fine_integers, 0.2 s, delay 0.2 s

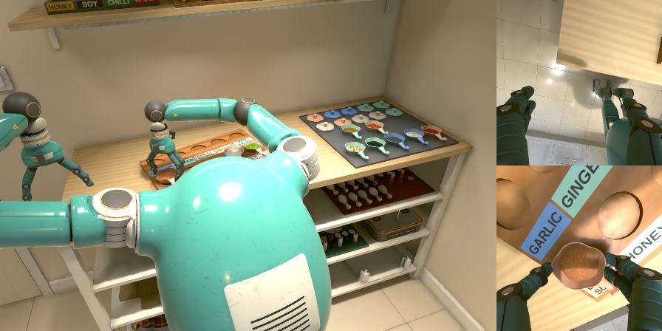R 482 51 908, -3 3 -100, -66 -75 0, 71, tips 0 -47 146, 12 42 146, -12 41 146. L 323 359 1056, 1 0 -100, 0 -100 0, 126, tips 0 75 145, 12 -74 147, -12 -74 147. Base. Camera -532 197 1578, 76 -35 -56, -44 -90 -4
48192,5051,90793,-29260,10945,522,7113,0,-4700,14575,1152,4151,14635,-1151,4094,14643,32321,35892,105567,-31381,-28,-90,12610,0,7513,14545,1151,-7406,14654,-1152,-7407,14654,0,0,0

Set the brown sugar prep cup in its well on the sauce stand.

48209,5039,90141,-29262,10939,521,5618,0,-4108,14521,1151,3600,14586,-1152,3550,14590,32318,35889,105565,-31381,-27,-89,12610,0,7513,14545,1151,-7406,14654,-1152,-7407,14654,-6,-25,0
